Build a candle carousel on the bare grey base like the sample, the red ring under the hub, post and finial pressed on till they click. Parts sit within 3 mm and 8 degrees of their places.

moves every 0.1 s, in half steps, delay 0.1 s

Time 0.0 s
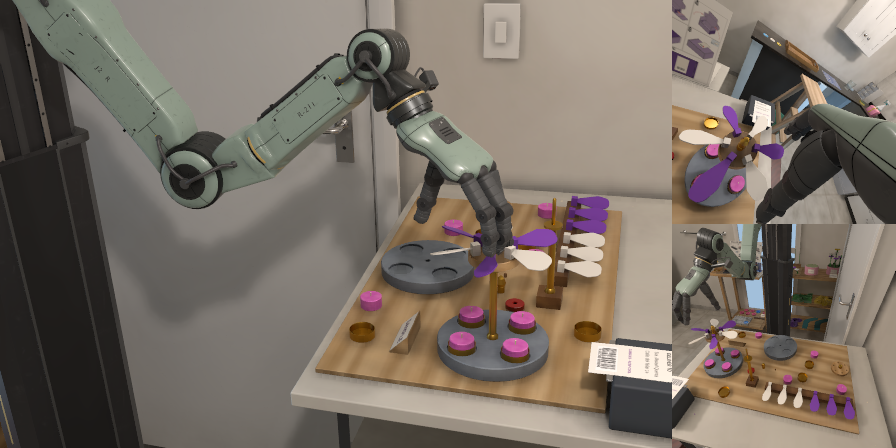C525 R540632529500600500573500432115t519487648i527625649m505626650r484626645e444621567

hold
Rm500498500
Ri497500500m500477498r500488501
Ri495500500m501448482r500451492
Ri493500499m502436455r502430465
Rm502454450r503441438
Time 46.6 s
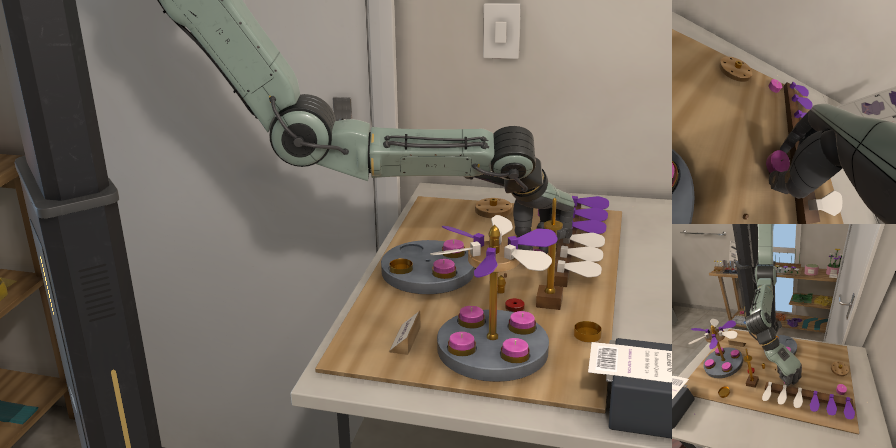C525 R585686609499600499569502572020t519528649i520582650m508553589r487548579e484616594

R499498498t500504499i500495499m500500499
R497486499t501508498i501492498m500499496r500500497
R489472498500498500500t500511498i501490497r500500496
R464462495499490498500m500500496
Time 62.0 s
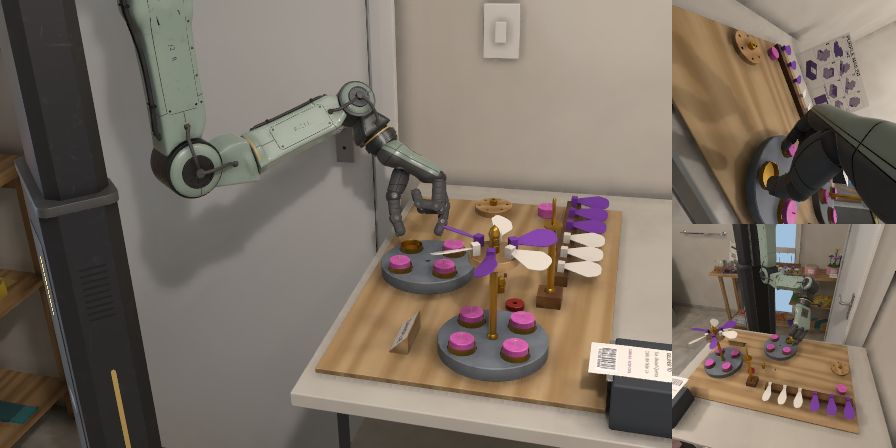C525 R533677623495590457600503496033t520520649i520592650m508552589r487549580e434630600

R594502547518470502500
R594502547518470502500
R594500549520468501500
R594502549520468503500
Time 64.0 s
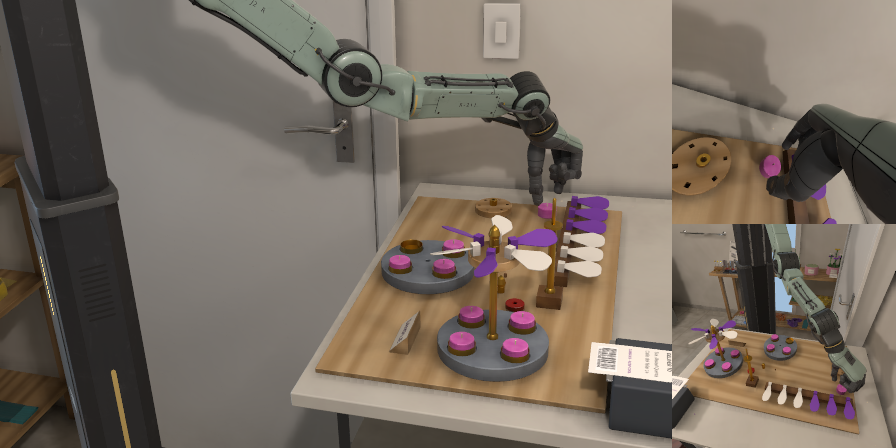C525 R602678660499600498572502569033t520520649i520592650m508552590r487549580e503600616

R500514500t500504500i500497500
R500528500t500506500i500495500
R501534502i500495500
R501530502t500505500i500495500
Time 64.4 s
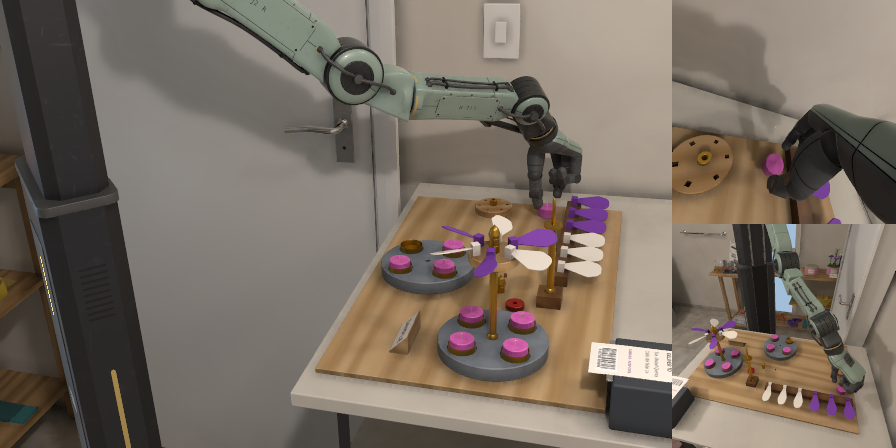C525 R602682660499600498572502569029t520523649i520589650m508552590r487549580e505598617

R498520501t500504500i500495500
Rt500504500i500495500
Rt499505500i500494500
Rt499505500i500494500
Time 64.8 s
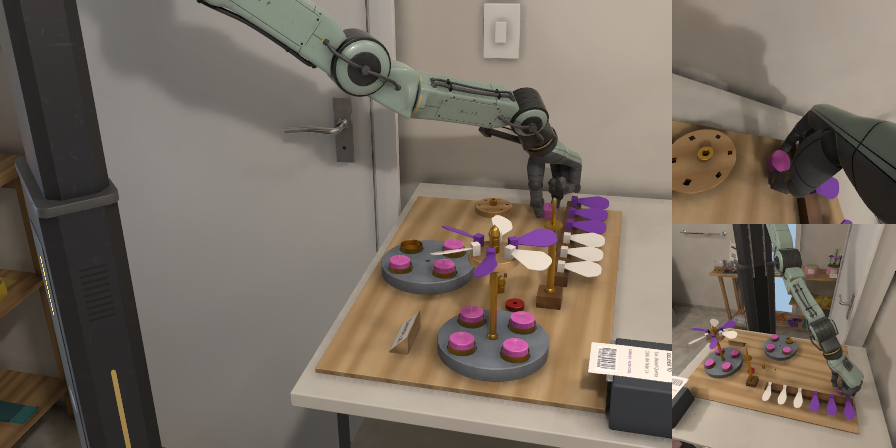C525 R602686661499600498572502569021t520528649i520584650m508552590r487549580e507596617

R500498500t500503499i500497499
R497484497500498500500t501506498i501493498m500500498r500500498
R489472494500494500500t502510497i502490497m500499496r500500496
R473474485500490500500t501511498
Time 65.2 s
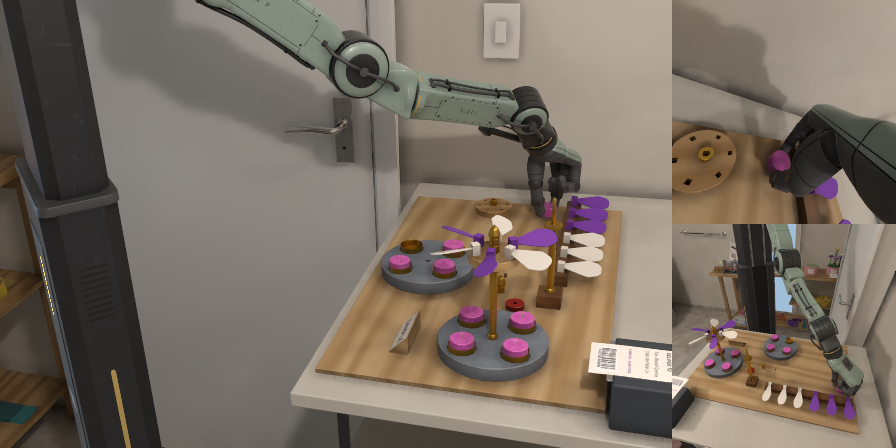C525 R602685660499600498572502570019t519529649i520582650m508552590r487549580e506597617

R458484475499488498500t501511498i501490498m500500496r500500496
R452492471499488498500m500500496r500500497
R445492468498486501500m500500496r500500497
R432492462498484501500m500500496r500501497
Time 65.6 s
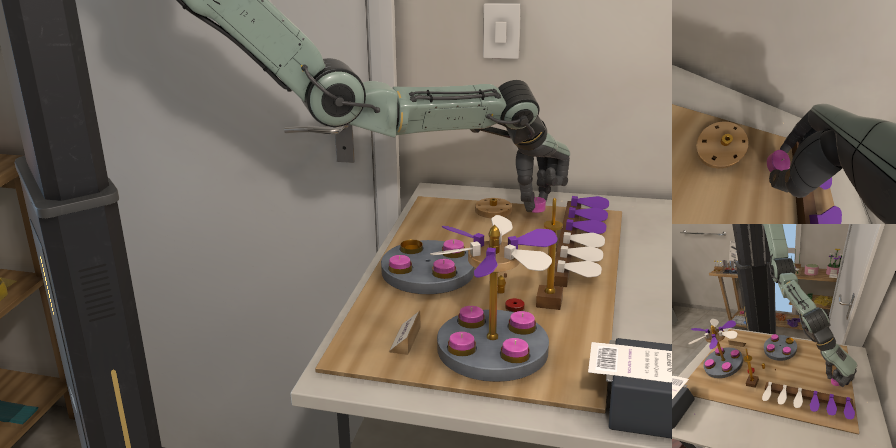C525 R594680656501600498566501575017t520530649i520581650m508552584r487549574e495608613

R421492456499482498500
R412490451499480498500m500500496r500501497
R409490448497480499500
R409490448497478499500m500501497r500501497
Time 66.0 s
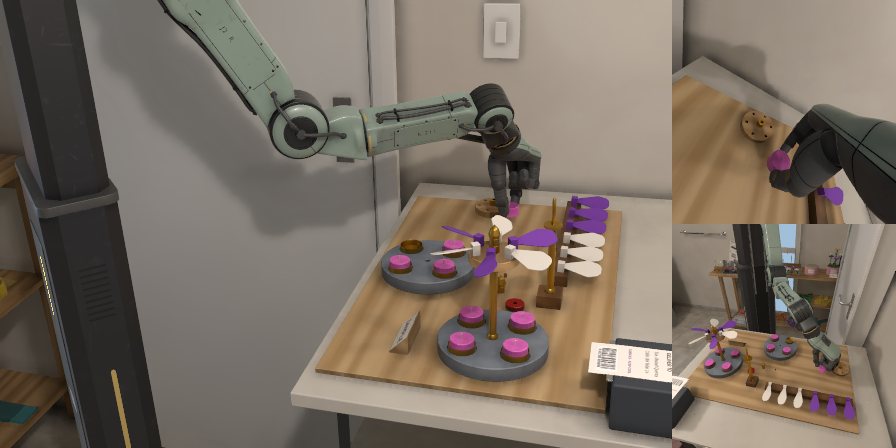C525 R580679648503600497557501582017t520530649i520581650m508552580r487550571e478619606

R411492447497478499500
R411492447497478499500
R409490448497478499500
R408490446497478499500
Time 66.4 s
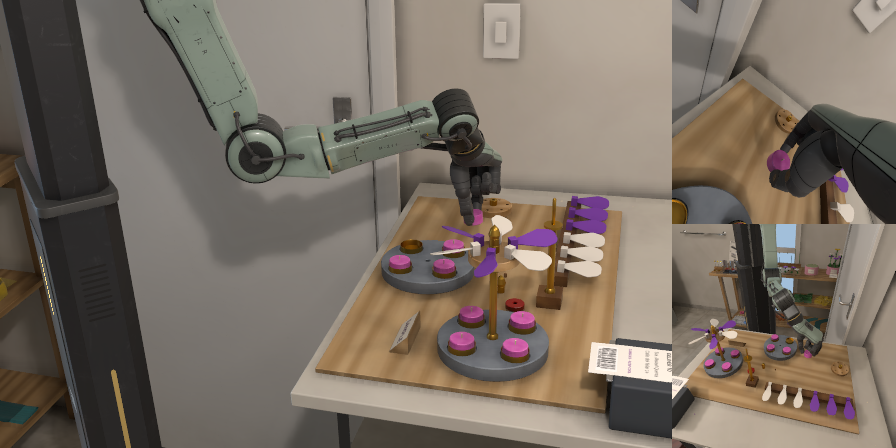C525 R558676634507600496541501591018t520530649i520581650m508553577r487551568e460626601

R411490447498480501500
R417492453498480501500
R431494460498484501500
R456496474500490500500
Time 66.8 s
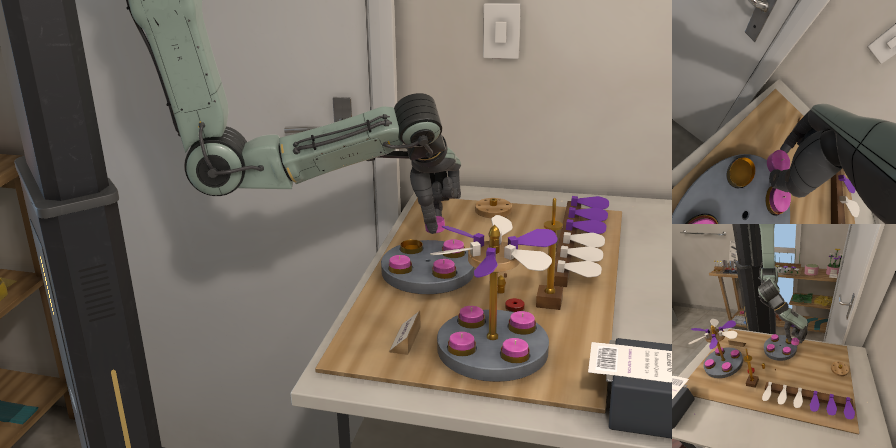C525 R538673623510599496526501596018t520530649i520581650m508553576r487551568e445629598

R477498485500494500500
hold
R499502498
hold
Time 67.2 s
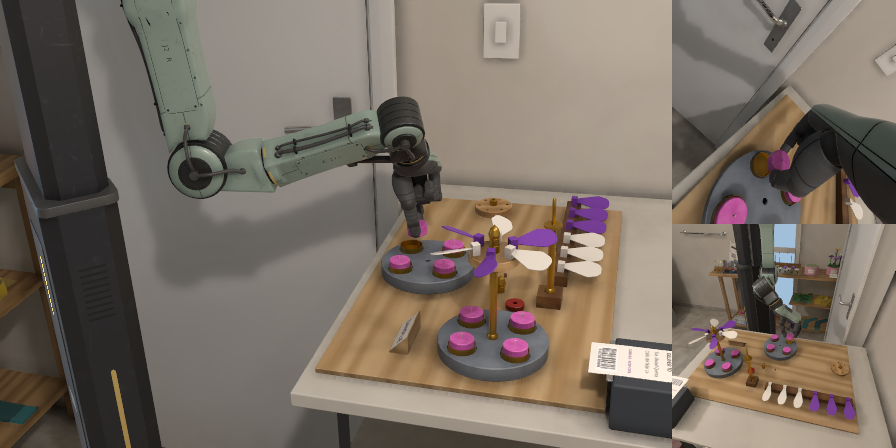C525 R532673619511599497521501598018t520530649i520581650m508553576r487551568e440630598

hold
hold
R492510501
R483520500
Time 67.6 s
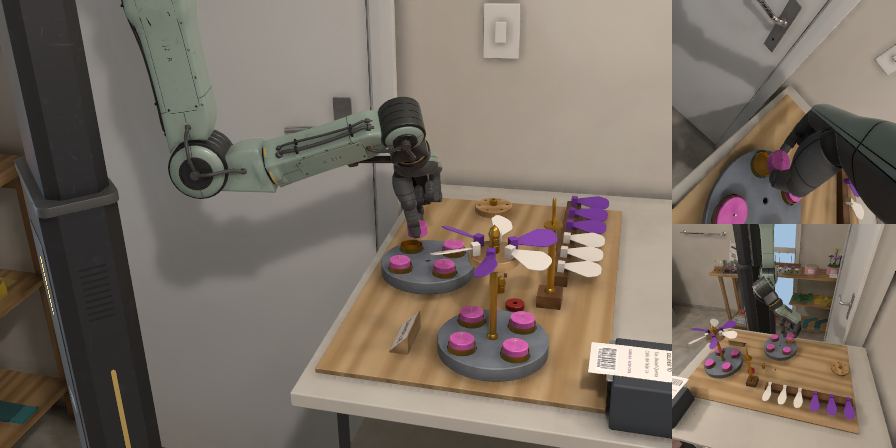C525 R532673619510599497521501598018t520530649i520581650m508553576r487551568e440630598

R485524499
R491520499
R494514500
R494508500
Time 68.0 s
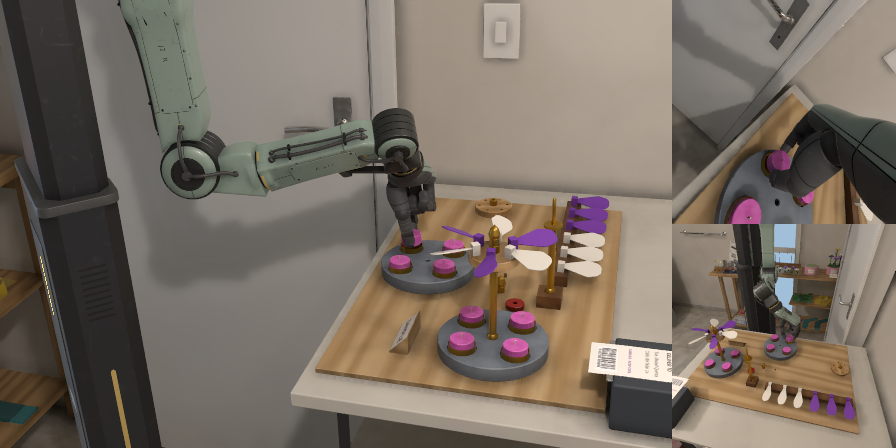C525 R529678619510599497521501598018t520530649i520581650m508553576r487551568e437630599

R498508501
R500512500
hold
hold
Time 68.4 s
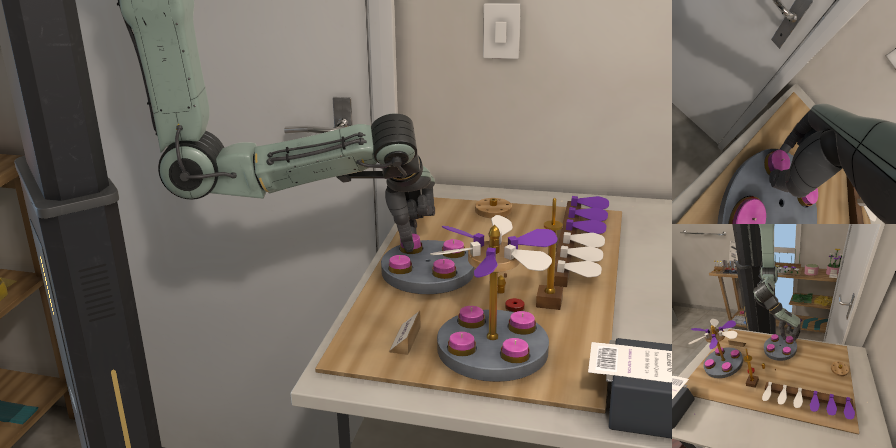C525 R528680619510599497521501598018t520530649i520581650m508553576r487551568e436630599

hold
R500502500t501505499i501495499
Rt499500500i500499500
R500502500t500499500i500501500
hold
Rt500499500i500501500
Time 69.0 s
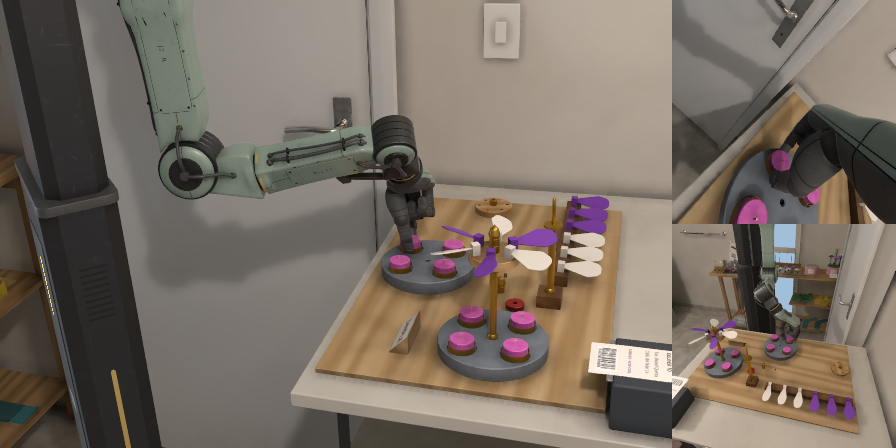C525 R528680619510599497521501598019t519529649i520582650m508553576r487551568e436630599

Ri500501500
Rt500495500i499505500m500500501r500500501
Rt500495500i499507500m500499506r500498506
Ri500505500m500500507r500499506
